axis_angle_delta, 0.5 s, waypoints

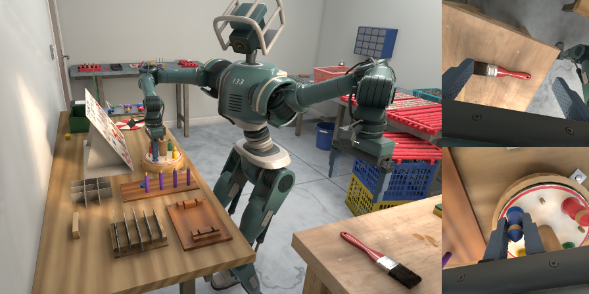R 402 -104 80, 1 0 -100, -8 -100 0, 20. L 197 670 285, 0 0 -100, 0 -100 0, 110. Base. Camera 776 1058 642, -47 -79 -40, -87 50 3

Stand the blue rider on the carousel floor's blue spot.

right position: 0.0 0.0 -1.1; gripper: 0.0
base: 0.0 0.0 0.0
